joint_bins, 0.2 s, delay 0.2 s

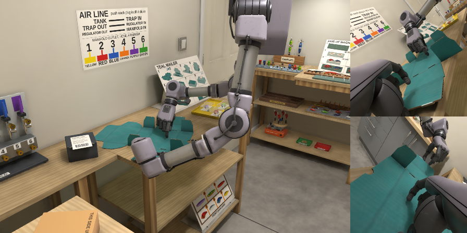R joints 0 -4 82 -146 77 84, 386 -43 16, 10 0 -99, 5 100 0, 40, tips 15 8 117, 24 84 119, 5 43 74, -11 40 66, -27 38 59. L joints -1 22 63 -87 69 68, 406 228 30, 19 -38 -90, -29 86 -42, 41, tips 15 -8 117, 24 -84 119, 5 -44 75, -11 -40 66, -27 -38 59. Torso joints 776. Base. Camera 50 1216 638, 21 -90 -38, -97 -23 0

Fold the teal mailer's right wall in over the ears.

128 128 124 128 125 126 106 128 128 128 128 128 128 128 128 128 128 128 128 128 128 128 127 125 131 125 126 130 107 128 128 128 128 128 128 128 128 128 128 128 128 128 128 128 128 128 128 128
